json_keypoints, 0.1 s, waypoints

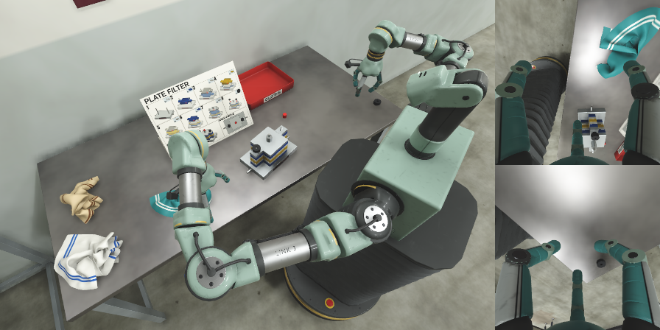R 302 -444 162, 1 1 -100, 4 -100 -1, 60, tips 0 -38 147, 33 19 147, -33 19 147. L 447 360 210, 0 0 -100, 93 38 0, 142, tips 0 82 147, 71 -41 147, -71 -41 147. Base. Camera 83 548 913, 39 -41 -82, -77 -63 -5
{"right": {"points": [301.3, -445.7, 282.4, 300.5, -404.5, 162.8, 303.5, -484.4, 162.0], "thumb": [0.0, -38.0, 146.9], "index": [32.8, 19.0, 146.8], "middle": [-33.0, 18.9, 146.8]}, "left": {"points": [447.4, 360.5, 330.1, 522.5, 390.9, 210.1, 372.4, 329.6, 210.1], "thumb": [0.0, 82.0, 146.6], "index": [71.1, -41.1, 146.5], "middle": [-71.1, -41.0, 146.5]}, "base": [0.0, 0.0, 0.000]}

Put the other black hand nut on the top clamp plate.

{"right": {"points": [276.6, -506.7, 263.8, 272.3, -466.9, 143.9, 280.7, -546.2, 143.8], "thumb": [0.0, -38.4, 146.8], "index": [32.6, 19.2, 146.7], "middle": [-32.7, 18.6, 147.1]}, "left": {"points": [447.1, 361.6, 329.9, 522.2, 392.6, 209.9, 372.9, 329.5, 209.8]}, "base": [0.1, 0.1, 0.000]}
